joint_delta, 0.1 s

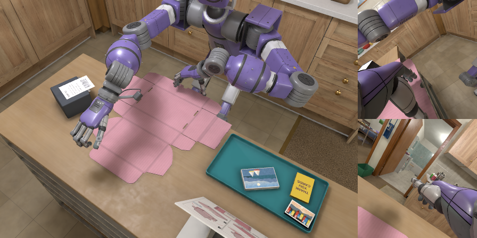R joints 130 3 -72 39 43 -58 41, 817 -25 109, 34 0 -94, 94 1 34, 0, tips 64 96 80, 23 80 105, 5 84 111, -13 78 106. L joints 125 54 -75 130 107 -65 -15, 382 57 32, 0 0 -100, 0 100 0, 96, tips 15 12 123, 21 -106 124, 4 -106 125, -13 -107 122. Torso joints 258. Base. Camera 1086 476 864, -51 -35 -79, -56 83 0

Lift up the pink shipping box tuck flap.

R482483495477481529513500t500500500i500500500m500500500r500500500 L485511496502491506486500t500500500i500500500m500500500
